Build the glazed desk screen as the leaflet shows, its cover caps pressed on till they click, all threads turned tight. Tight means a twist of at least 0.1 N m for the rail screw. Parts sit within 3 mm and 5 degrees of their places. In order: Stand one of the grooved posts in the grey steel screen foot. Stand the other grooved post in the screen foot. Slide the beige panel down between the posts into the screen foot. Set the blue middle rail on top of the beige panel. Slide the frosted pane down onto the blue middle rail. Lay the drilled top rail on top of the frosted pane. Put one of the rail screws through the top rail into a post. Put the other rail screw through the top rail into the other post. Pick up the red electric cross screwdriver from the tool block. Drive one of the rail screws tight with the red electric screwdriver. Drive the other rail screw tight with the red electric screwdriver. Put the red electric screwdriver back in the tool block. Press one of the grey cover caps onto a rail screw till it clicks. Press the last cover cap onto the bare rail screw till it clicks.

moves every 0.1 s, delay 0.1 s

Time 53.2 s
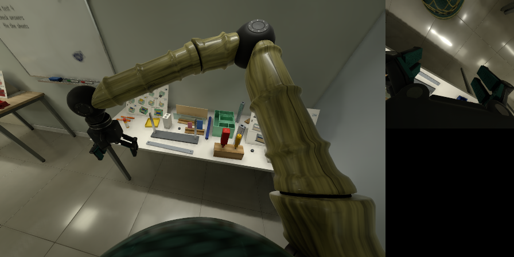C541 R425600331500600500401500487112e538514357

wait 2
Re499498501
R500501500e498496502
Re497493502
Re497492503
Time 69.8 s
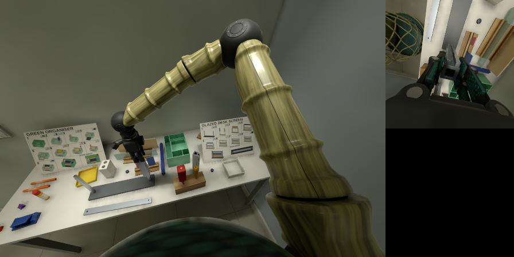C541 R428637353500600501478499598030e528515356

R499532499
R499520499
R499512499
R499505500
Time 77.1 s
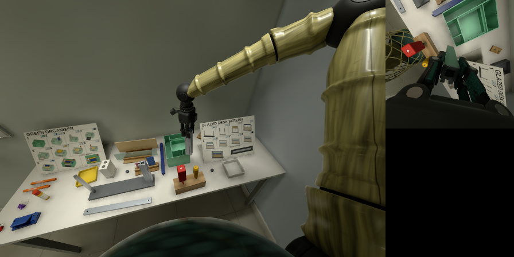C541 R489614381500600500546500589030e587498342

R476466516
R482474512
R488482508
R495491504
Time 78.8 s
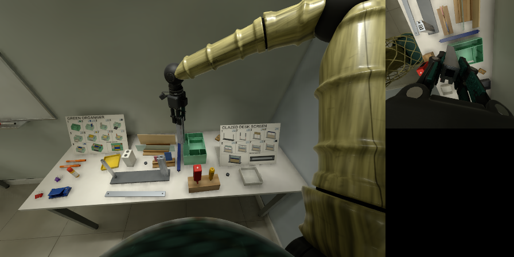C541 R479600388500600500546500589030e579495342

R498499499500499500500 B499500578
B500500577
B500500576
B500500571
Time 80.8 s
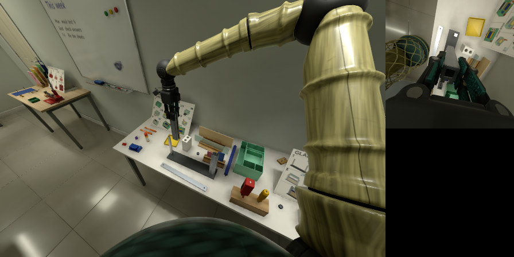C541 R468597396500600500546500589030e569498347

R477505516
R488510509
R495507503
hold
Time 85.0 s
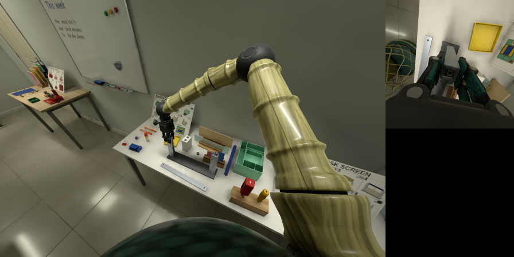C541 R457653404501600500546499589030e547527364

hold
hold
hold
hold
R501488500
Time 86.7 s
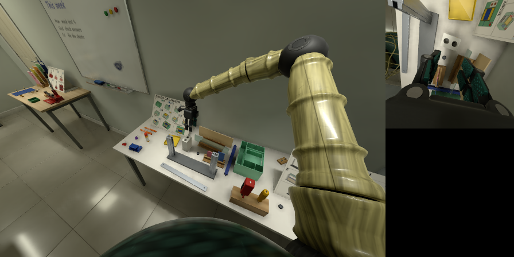C541 R497640421499600501549500587050e578522359

R547518520500502499500
R546519520
R545519520
R546518520501501500500
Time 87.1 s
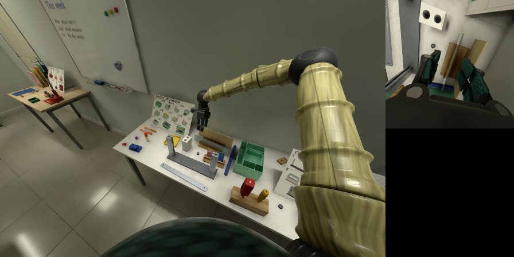C541 R517648429500600500551500586050e590528358

R546518519
R543517518500502500500
R538515517
R528511513
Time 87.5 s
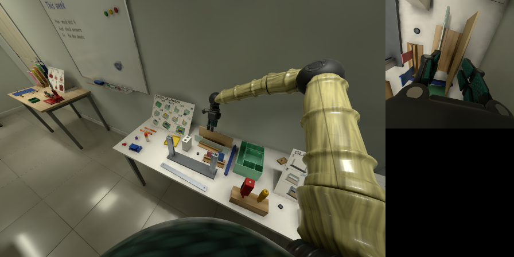C541 R536656437499600500552500585050e600536357

R519507508
R509503503
R503501501
R500499500
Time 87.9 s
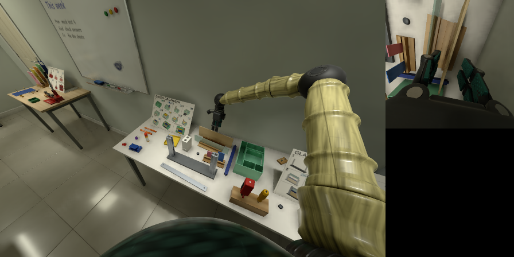C541 R543659441499600500552500585050e604540357

R499499500
hold
hold
R499500499
hold
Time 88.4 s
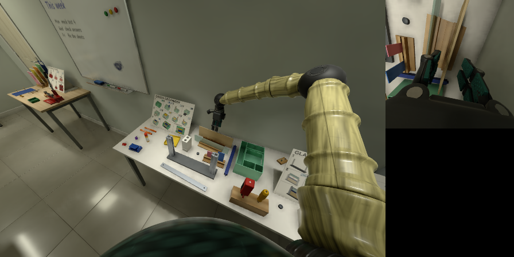C541 R543659441500600500552500585050e604540357

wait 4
R499499500
hold
hold
hold
R499509499500500500474
R499518499e495507504
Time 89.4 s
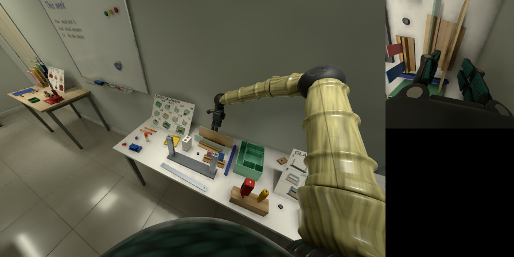C541 R543659441500600500552500585050e604540357

R500525500
R500526501
R500525499
R500520499
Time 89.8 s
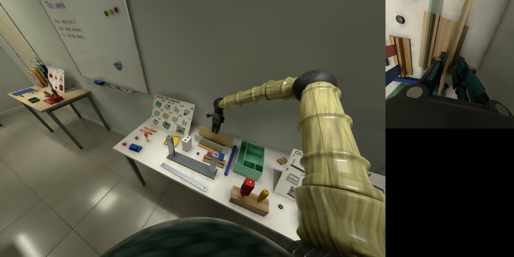C541 R543668441500600500552500585024e601545359

R500516499
R499511500
R499506500
hold
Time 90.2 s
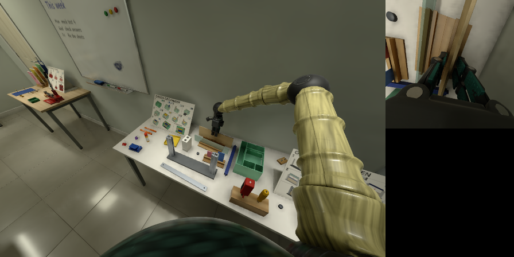C541 R543676441500600500552500585024e600549361

hold
hold
R499499500501500500476
hold
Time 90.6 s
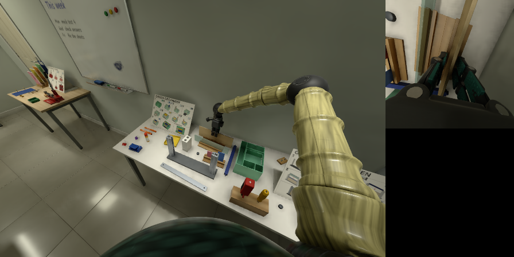C541 R543676441500600500552500585024e600550361

hold
R500500499
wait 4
R500494500
R500486500
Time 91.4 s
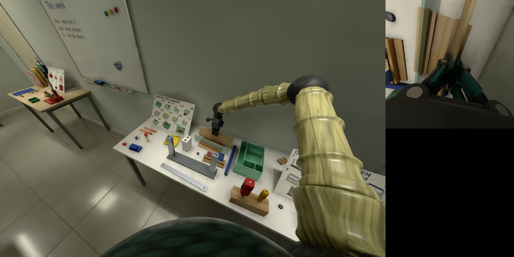C541 R543676441500600501552499585006e600549361

R499478500
R498472498
R493462493
R488456486
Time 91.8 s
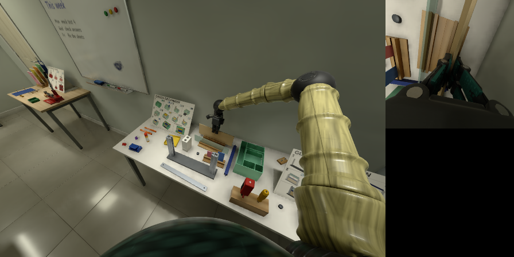C541 R543668440500600501552499585006e602545359

R481455478e501466489
R475458472499499500500
R472462469499498500500
R471465468
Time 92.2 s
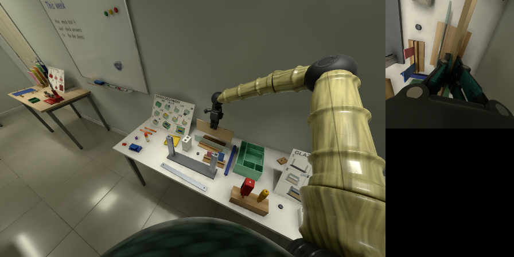C541 R536650432499600502552499585006e603531354

R470467467499499500500
R469468466499498500500
R469470465
R469470465500499500500
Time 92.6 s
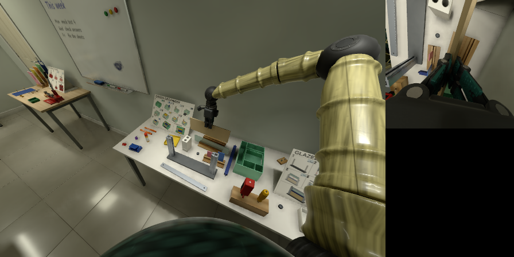C541 R523636418499600501550499587006e602519349

R468470464500499500500
R468471464499498500500
R467474464499498500500e485476491
R467477464
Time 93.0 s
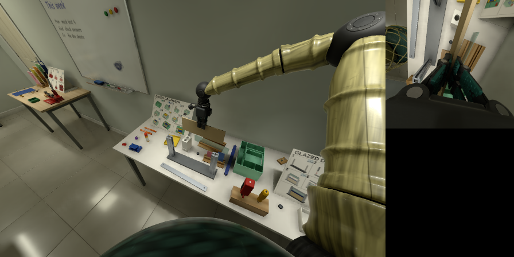C541 R510624403500600501548499587006e598509345

R467483464500499500500
R470492467499498500500
R480504477
R490512489
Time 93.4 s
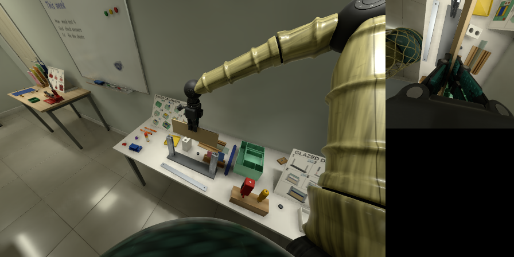C541 R497617388500600501546499589006e591500343

R497510496
R499503499
hold
hold
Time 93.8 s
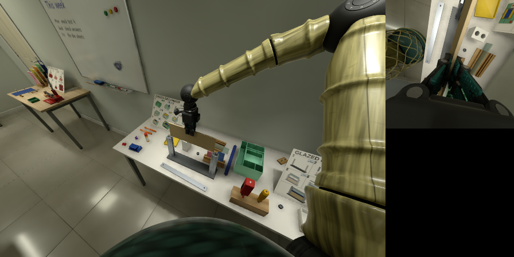C541 R494620385500600500546500589006e588501344

hold
hold
hold
hold
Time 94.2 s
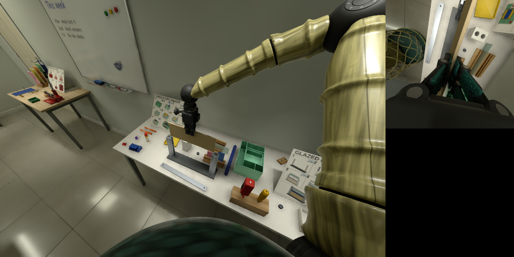C541 R494620385500600500546500589006e588501344

R499501500499500498500
R499503500498500496500
R499505500498500496500
R499507500
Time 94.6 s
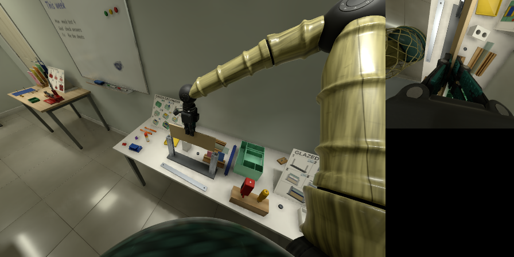C541 R494621385503600498546500589006e586501345

R498507501
R497506501
R497505501
R498504500501500501500
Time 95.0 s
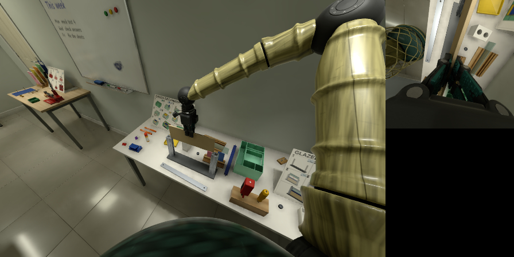C541 R493624386504600498546500589006e584502346

R500503499501500502500
R502503498501500503500
R503505498501500503500
R503506499501500502500
